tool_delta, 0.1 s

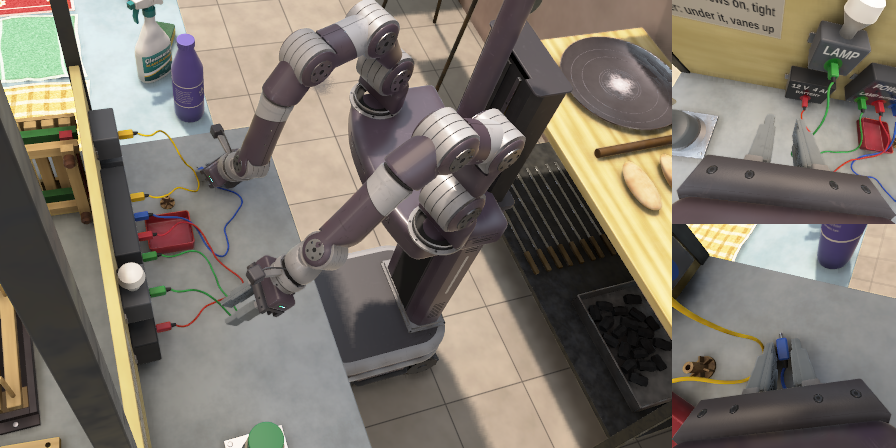R -130 1306 1006, -49 76 43, 66 0 75, 23. L -31 1125 551, -68 71 -21, -30 -1 95, 27. Base. Camera 1324, 12 82 56, 99 -14 0

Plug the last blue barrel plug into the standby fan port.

R499500501500500500480 L500500500500500500500 B500500500
